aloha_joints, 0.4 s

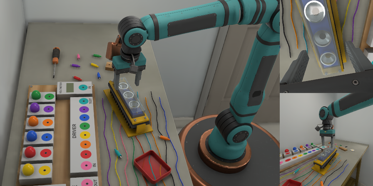R joints -8 -5 104 0 80 83, 600 79 126, 0 0 -100, 97 26 0, 70. Camera 772 1084 971, -17 -74 -65, -99 13 10
[-0.146, -0.087, 1.821, -0.003, 1.403, 1.453, 0.63]

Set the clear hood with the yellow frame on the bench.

[-0.167, -0.097, 1.830, -0.002, 1.407, 1.465, 0.63]
